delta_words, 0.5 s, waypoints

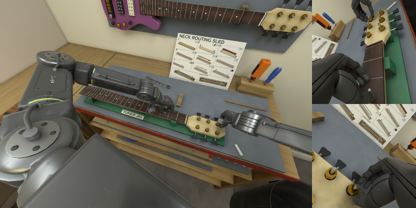R 325 543 303, -6 100 2, 34 0 94, 21, tips 13 23 105, 18 56 105, 4 56 105, -10 57 102, -23 58 92. L 54 535 364, 0 100 0, -97 0 -24, 20, tips 12 -22 104, 18 -55 105, 4 -55 105, -11 -56 102, -23 -58 92. Base. Head 33 52. Camera 616, 0 79 61, 100 0 0

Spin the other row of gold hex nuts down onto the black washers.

R left 102 away 39 tipaway 0 close 1t499500500i500499500m500500500r500500500l500500500 L left 1 down 8 away 1 tipaway 0 close 2t501497501i500499500m499499500r500500500l500500500 B500500500 E495498
